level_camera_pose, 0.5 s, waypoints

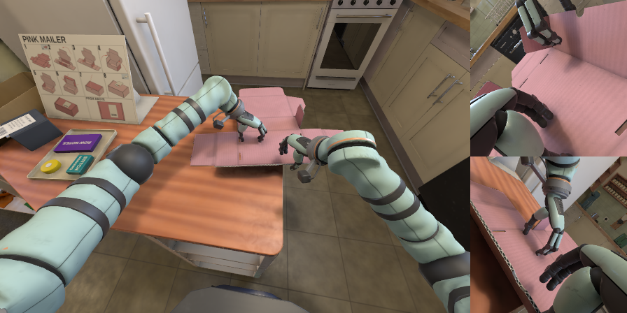R 136 411 318, -13 98 17, -34 -20 92, 41, tips 13 4 104, 18 58 105, 4 57 105. L 39 448 431, 0 100 0, -100 0 2, 47, tips 13 -10 104, 17 -70 105, 3 -69 105. Base. Head 9 38. Camera 1263, -3 78 62, 100 4 0
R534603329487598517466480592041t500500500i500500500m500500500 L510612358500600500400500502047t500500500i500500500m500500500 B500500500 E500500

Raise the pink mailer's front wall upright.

R533604336500600491482509598018t500504500i500491500m500491500 L510614358500600500400500502050t500501501i501502501m501495502
